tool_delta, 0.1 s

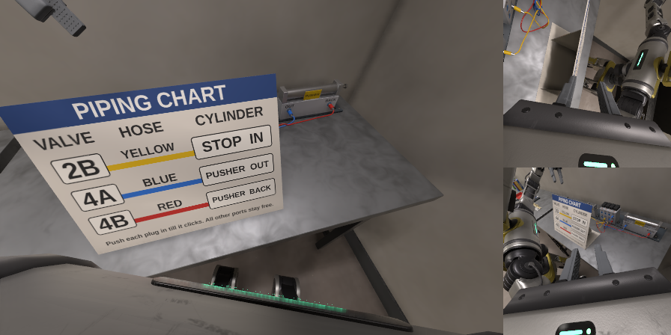R 362 3 92, -78 47 42, 47 0 88, 28. L -229 49 260, 59 75 -30, 21 -50 -84, 40. Base. Head 8 53. Camera 405, 0 80 60, 100 0 0

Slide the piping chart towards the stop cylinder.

R500500500 L501502498500500500500
